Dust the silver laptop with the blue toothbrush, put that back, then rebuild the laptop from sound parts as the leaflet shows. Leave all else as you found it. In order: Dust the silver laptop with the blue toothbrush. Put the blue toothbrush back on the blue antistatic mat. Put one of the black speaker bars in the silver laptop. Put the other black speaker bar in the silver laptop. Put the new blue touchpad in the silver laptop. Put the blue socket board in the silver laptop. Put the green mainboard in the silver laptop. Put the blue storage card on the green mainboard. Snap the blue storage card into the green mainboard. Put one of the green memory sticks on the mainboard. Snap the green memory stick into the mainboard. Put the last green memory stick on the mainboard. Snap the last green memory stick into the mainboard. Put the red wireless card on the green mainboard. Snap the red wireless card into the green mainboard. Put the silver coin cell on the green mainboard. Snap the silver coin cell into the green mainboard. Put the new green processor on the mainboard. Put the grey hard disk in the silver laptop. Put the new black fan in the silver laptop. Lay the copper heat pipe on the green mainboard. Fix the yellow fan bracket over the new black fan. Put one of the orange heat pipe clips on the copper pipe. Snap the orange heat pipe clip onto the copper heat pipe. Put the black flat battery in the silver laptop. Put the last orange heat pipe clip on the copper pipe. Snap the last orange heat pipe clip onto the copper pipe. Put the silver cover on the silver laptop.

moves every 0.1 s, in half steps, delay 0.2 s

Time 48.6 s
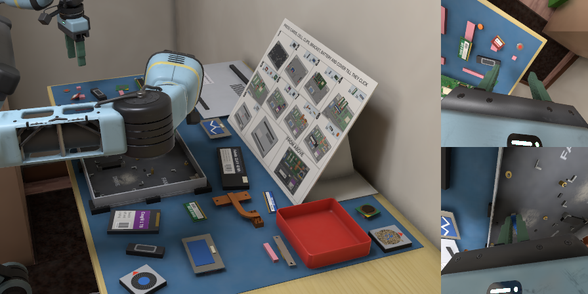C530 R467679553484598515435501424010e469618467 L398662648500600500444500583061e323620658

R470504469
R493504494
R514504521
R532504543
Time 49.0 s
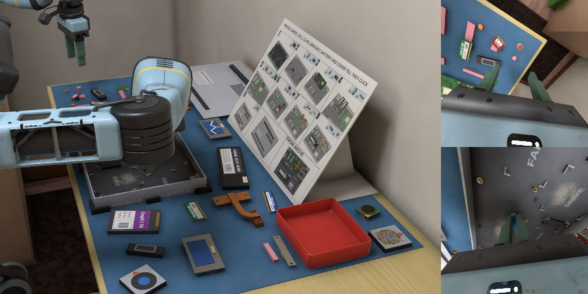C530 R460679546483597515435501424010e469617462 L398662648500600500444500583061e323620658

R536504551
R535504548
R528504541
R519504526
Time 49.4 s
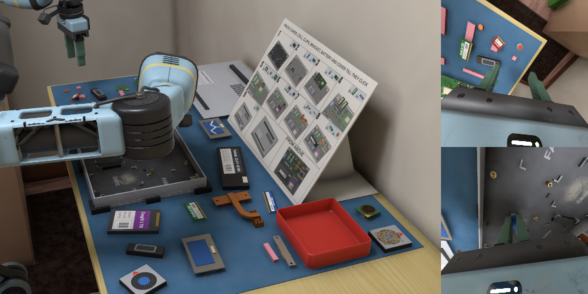C530 R466679554483597514435500424010e469618471 L398662648500600500444500583061e323620658

hold
R504504503
hold
R500504500
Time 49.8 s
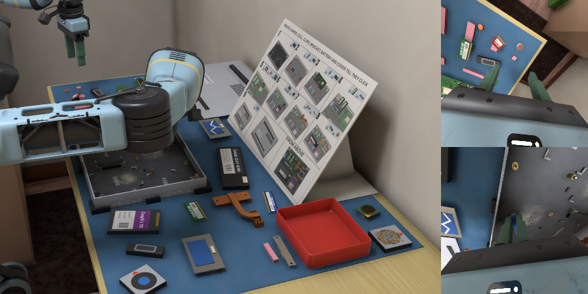C530 R469679558483597514435500424010e468619475 L398662648500600500444500583061e323620658

R488504487
R473504472
R462504457
R459504453
R460504457e504492460
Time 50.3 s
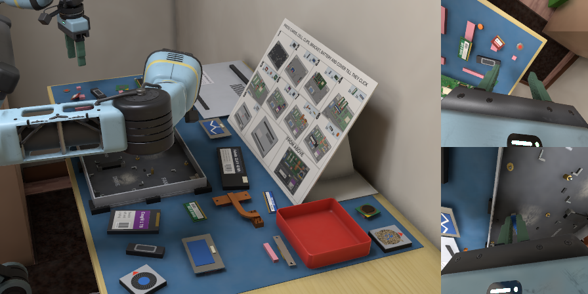C530 R466679555484598515435501424010e469618469 L398662648500600500444500583061e323620658

R466504466e503492468
R491504494e500500498
R515504524e497502522
R533504546
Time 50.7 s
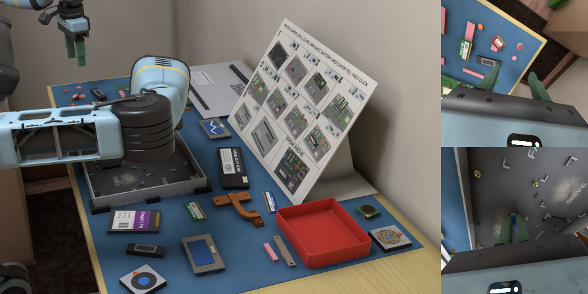C530 R459679547483597515435500424010e469617464 L398662648500600500444500583061e323620658

R540504555
R536504551
R528506541
R506504511 L502500500
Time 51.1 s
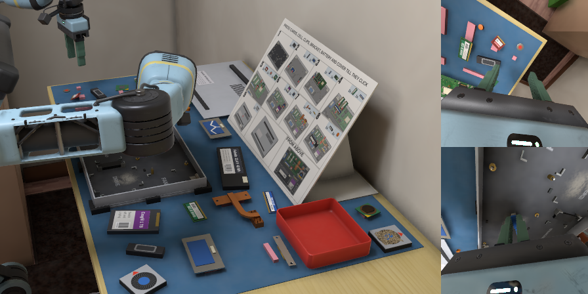C530 R465679556483597514435499424010e468618474 L398662648500600500444500583061e323620658

R480504479
R462504459
R455504450
R457504452
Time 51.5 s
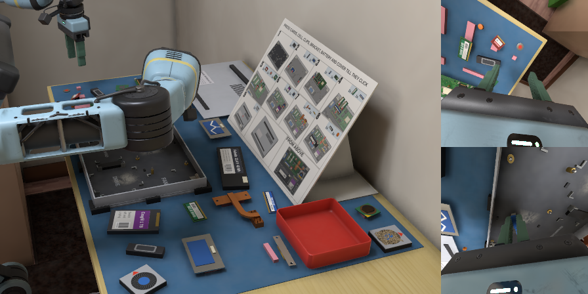C530 R465679556484598515435501424010e469617471 L399662648500600500444500583061e323620658

R465504462
R491504494
R517504526
R536504551
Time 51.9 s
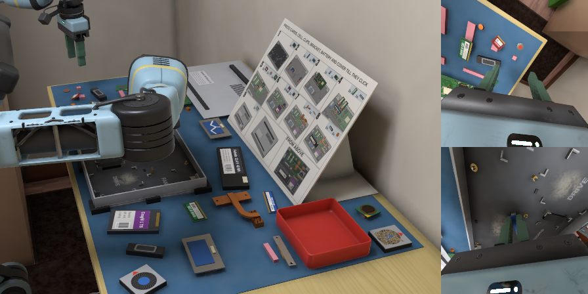C530 R457679548483597515435500424010e469617465 L399662648500600500444500583061e323620658

R543504558
R541504556
R532504543
R506504511e498496510
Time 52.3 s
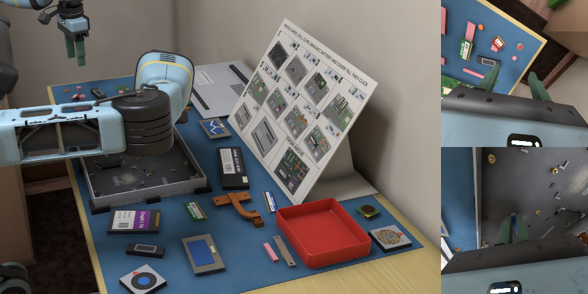C530 R464679558483597514435499424010e468619476 L398662648500600500444500583061e323620658

R478504477e506488471
R458504455
R452504447
R453504449
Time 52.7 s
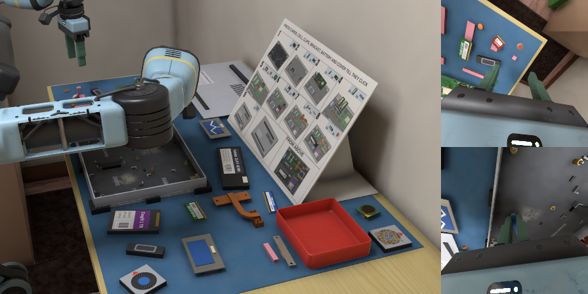C530 R464679559484598515435501424010e468617473 L399662648500600500444500583061e323620658

R462504459
R489504492
R517504526
R536504551
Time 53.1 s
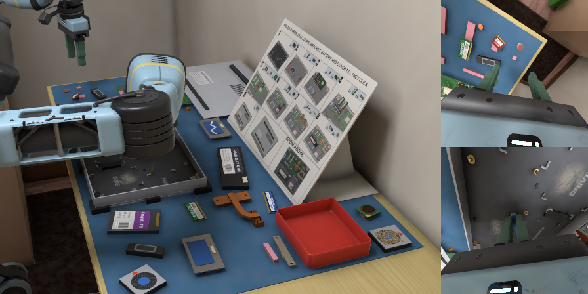C530 R456679550483597515435501424010e469616466 L399662648500600500444500583061e323620658

R543504556
R542504554
R533504546
R505504513
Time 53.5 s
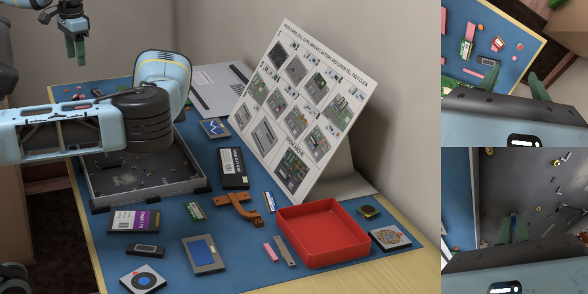C530 R463679559482597514435499424010e467618477 L398662648500600500444500583061e323620658

R479504481
R462504457
R455504450
R455504452e507490457
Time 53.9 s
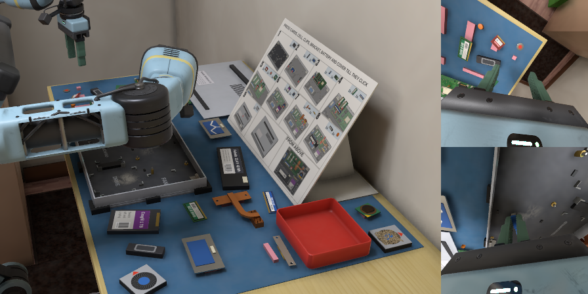C530 R464679561484598515435501424010e467618477 L399662648500600500444500583061e323620658

R465504462e504492470
R489504492e500500498
R517504526e496506528
R534504550e493508545
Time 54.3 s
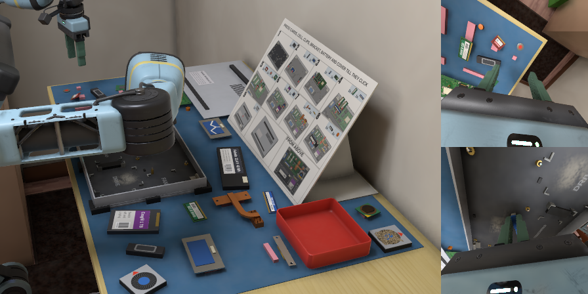C530 R455679552483597515435501424010e469616468 L398662648500600500444500583061e323620658

R541504558e490506549
R540504555
R533504546
R509504516
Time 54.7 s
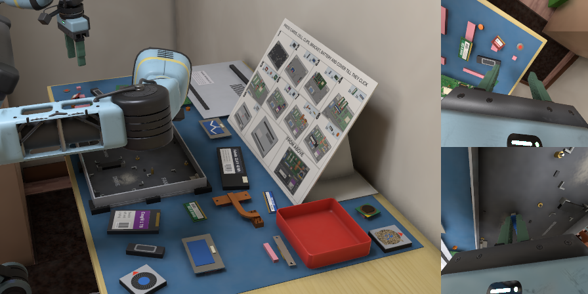C530 R462679561482597514435499424010e467618479 L399662648500600500444500583061e323620658

R484504487
R466504466
R459504461
R461504463
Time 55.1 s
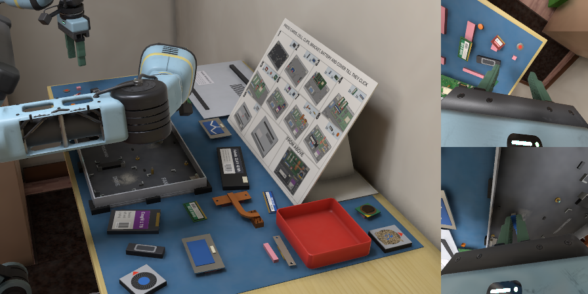C530 R463679563484598515435501424010e467617478 L399662648500600500444500583061e323620658

R468504469
R491504494
R514504519
R529504539
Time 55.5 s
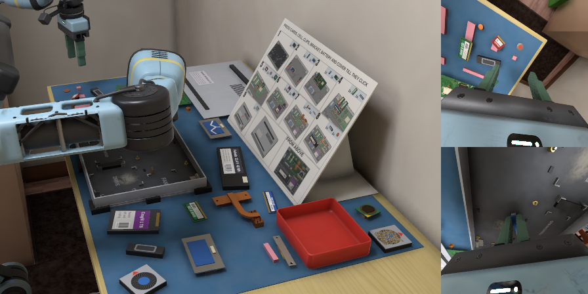C530 R456679557483597515435501424010e468617473 L399662648500600500444500583061e323620658

R533504546
R534504544
R527504536
R502504509
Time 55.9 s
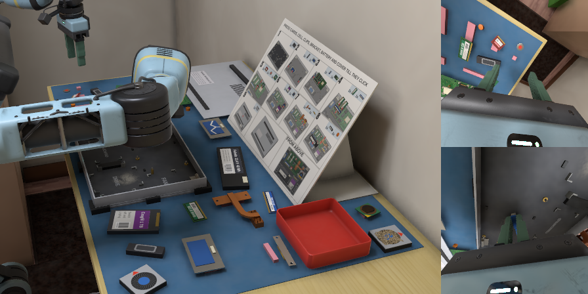C530 R461679564483597514435499424010e466618481 L398662648500600500444500583061e323620658

R477504481
R463504464
R465504464
R489504494e501496496
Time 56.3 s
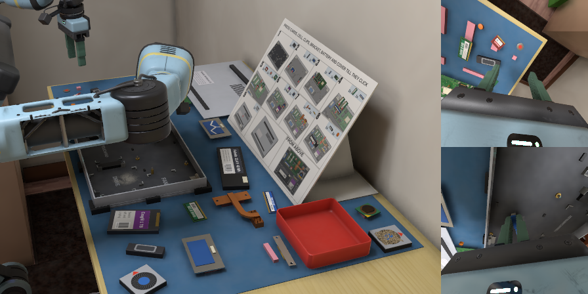C530 R461679564484598515435501424010e467618479 L399662648500600500444500583061e323620658

R513504525e493498525
R528504543
R526504540
R505504515
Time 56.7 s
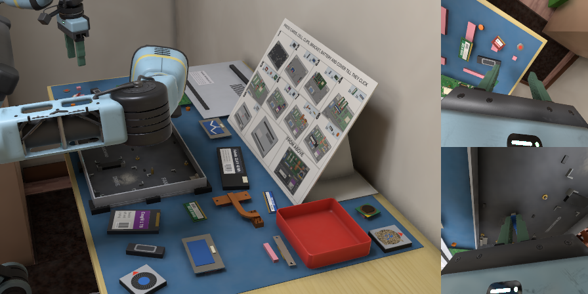C530 R460679564483597514435500424010e466618482 L398662648500600500444500583061e323620658

R482504486
R469504471
R469504471
R489504496
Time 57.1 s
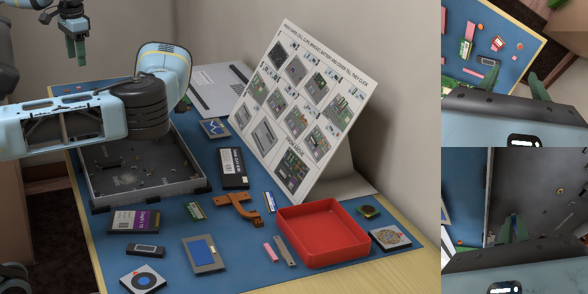C530 R461679567484598515435501424010e466618483 L399662648500600500444500583061e323620658

R510504520
R525504538
R525504538
R505504513
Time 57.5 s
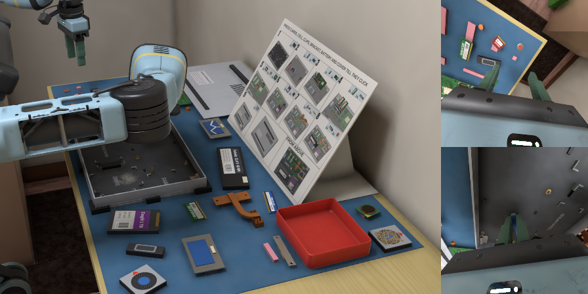C530 R459679566483597514435500424010e466618484 L398662648500600500444500583061e323620658

R484504488
R471504473
R469504471
R477504481
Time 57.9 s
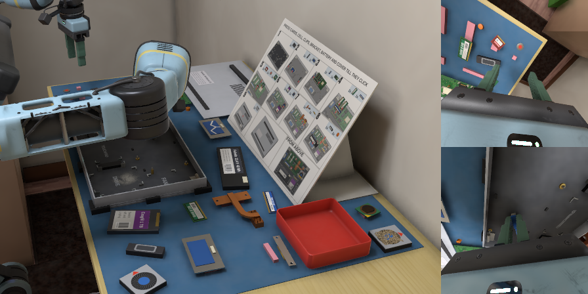C530 R459679568484598515435501424010e466618483 L399662648500600500444500583061e323620658

hold
hold
hold
R507504514
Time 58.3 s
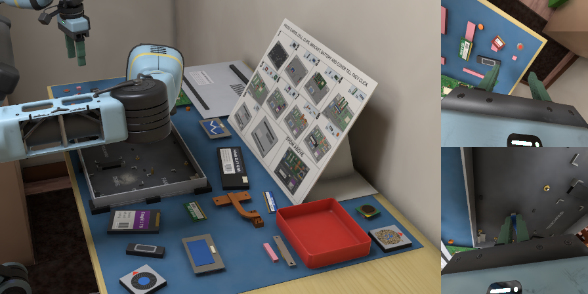C530 R456679565484598515435501424010e466617481 L399662648500600500444500583061e323620658

R517504528
R523504536
R522504533
R506504511
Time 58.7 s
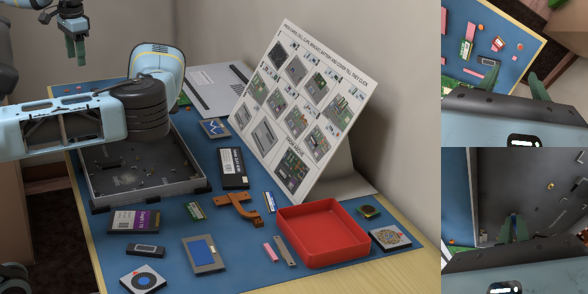C530 R457679567483597514435500424010e466618484 L398662648500600500444500583061e323620658

R488504489
R476504477
R475502474
R483492482
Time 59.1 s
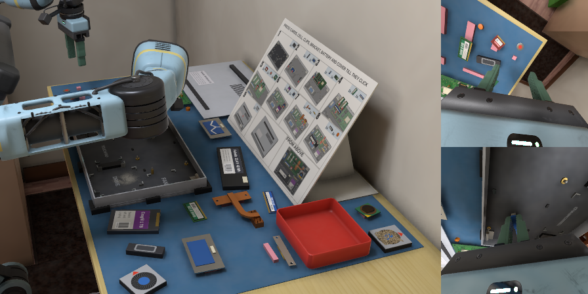C530 R459679570484598515435501424010e465618486 L399662648500600500444500583061e323620658

R493480492e501484494
R498464491e502476492
R496460479e505474478
R491474455e510478453
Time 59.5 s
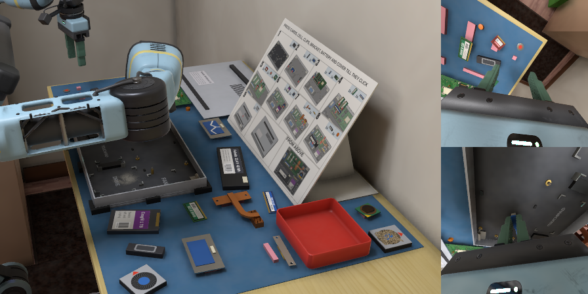C530 R455678567483597514435500424010e466617483 L399662648500600500444500583061e323620658

R486488430
R479500404
R474502388
R473500384
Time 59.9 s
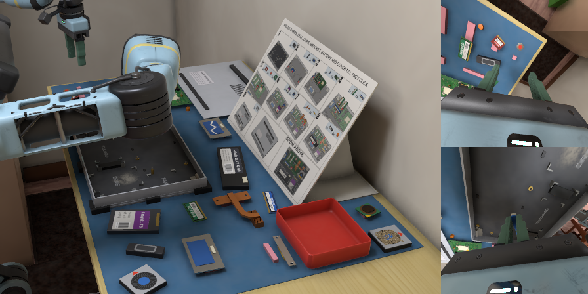C530 R452672555483597515435501424010e469612468 L399662648500600500444500583061e323620658

R476500391
R480504412
R486510438e494496441
R493524464e494504468 Le500504500
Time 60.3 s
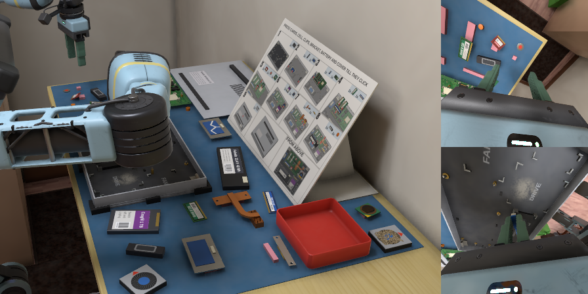C530 R447672532483597515435501424010e468612447 L399662648500600500444500583061e323620658

R495536483
R499532496
R500526500
hold
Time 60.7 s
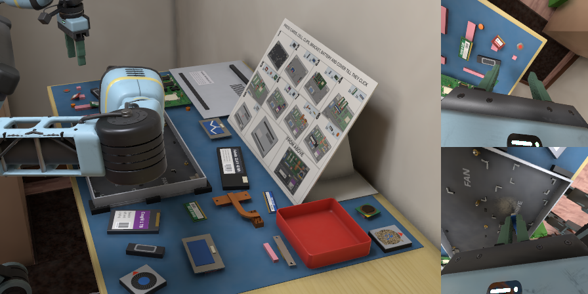C530 R445676525483597515435500424010e468613442 L399662648500600500443500583061e323620658

R500506500
hold
hold
R510506512
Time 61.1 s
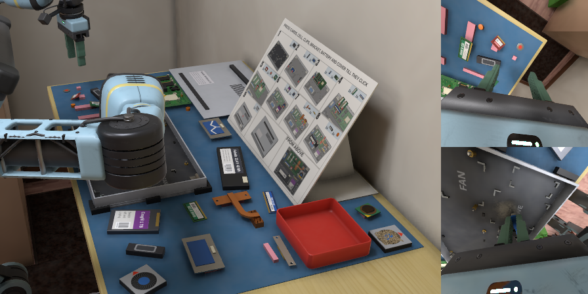C530 R445679525483597515435500424010e468615442 L398662648500600500444500583061e323620658

R521504525
R528504534
R524504530
R507504504
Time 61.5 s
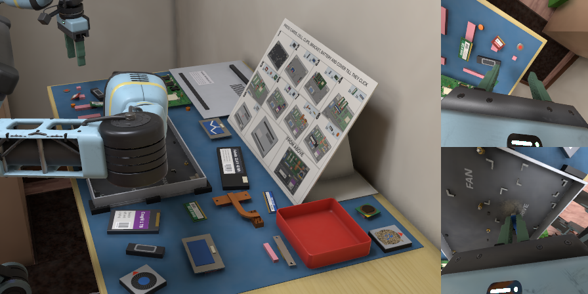C530 R448679528482597514435499424010e468615444 L398662648500600500444500583061e323620658

R488504479
R475506464
R477506464
R496504489
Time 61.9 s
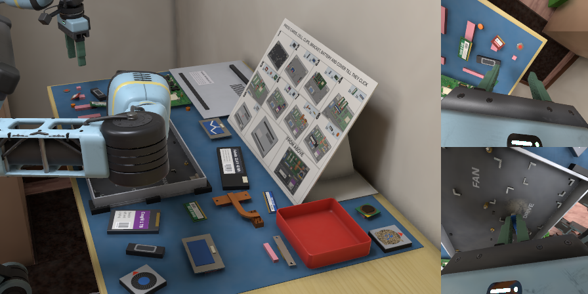C530 R448679528483597515435501424010e468616445 L399662648500600500444500583061e323620658

R519504516
R534504534e504494527
R532504531e504498529
R511504504e500498500
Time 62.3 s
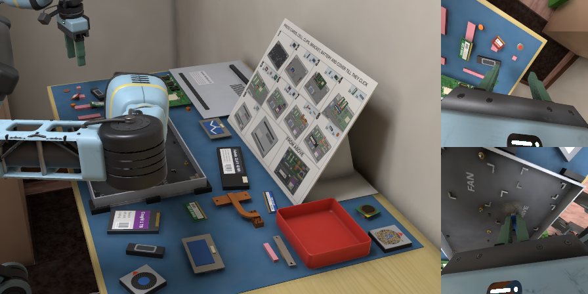C530 R449679528482597514435499424010e468615445 L398662648500600500444500583061e323620658

R485504472
R471506455
R470506457
R493506486
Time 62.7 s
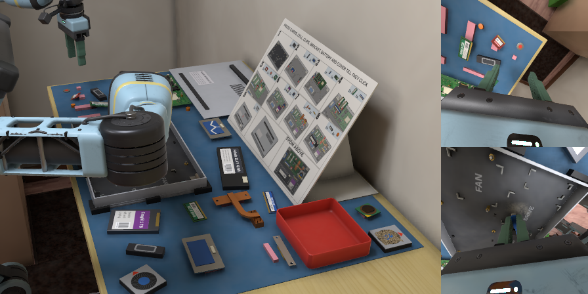C530 R449679527483597515435501424010e468615444 L399662648500600500444500583061e323619658

R521504517
R539504539
R537504536
R509504504
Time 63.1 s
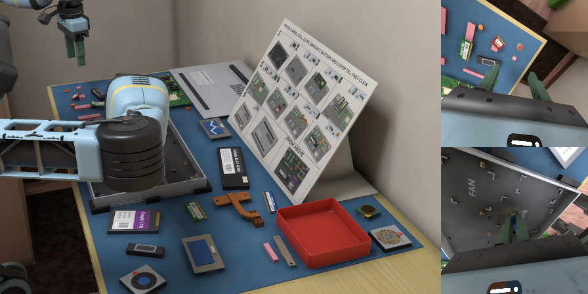C530 R451679527482597514435499424010e468616443 L398662648500600500444500583061e323619658

R482504470
R466504450
R467504452e491496463
R495504487e498492491
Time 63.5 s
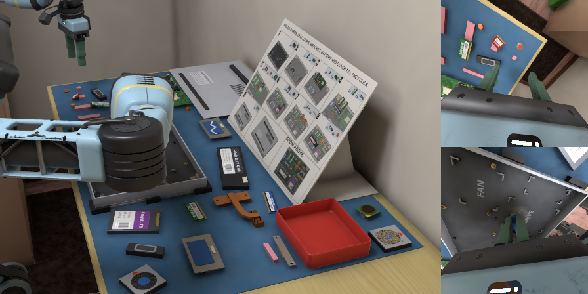C530 R449679523483597515435501424010e467616439 L399662648500600500444500583061e323619658

R524504521e505502524
R544504544e509502537
R540504541e507504534
R512504509
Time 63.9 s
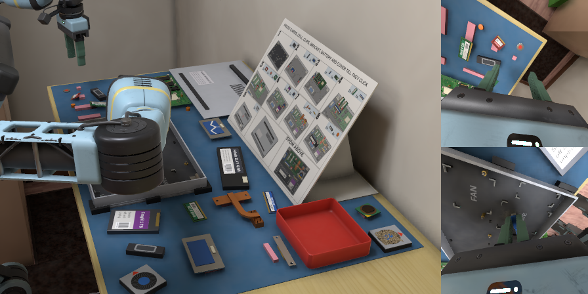C530 R452679525482597514435499424010e468615442 L398662648500600500444500583061e323620658

R480504469
R462504445
R464504448
R493504484
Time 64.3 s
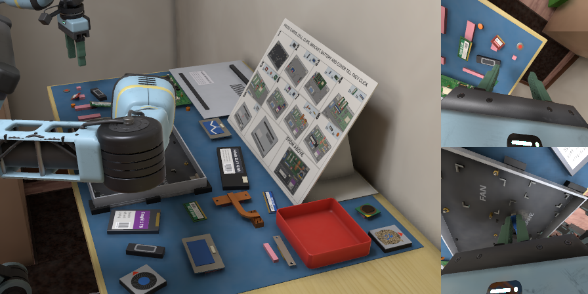C530 R451679522483597515435501424010e467615438 L399662648500600500444500583061e323620658

R524504523
R544504546
R540504541e508496540
R513504507e501496506
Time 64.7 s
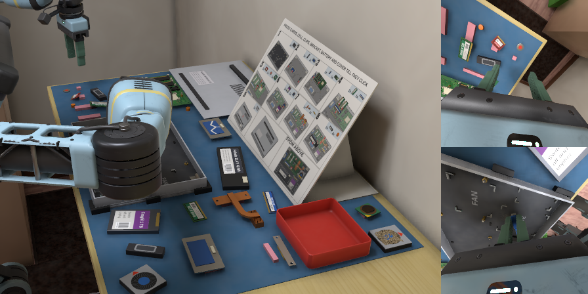C530 R453679523482597514435499424010e467616440 L398662648500600500444500583061e323620658

R484504470
R466504450
R468504450
R493504484
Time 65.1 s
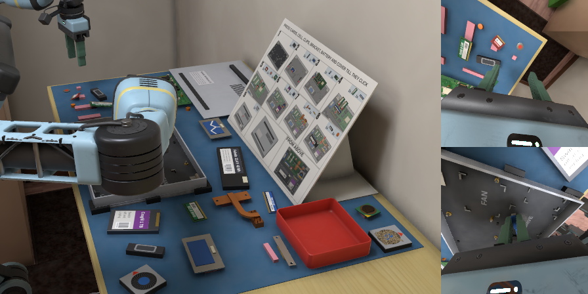C530 R452679520483597515435501424010e467615436 L399662648500600500444500583061e323620658

R524504523
R544504546
R540504543
R512504509
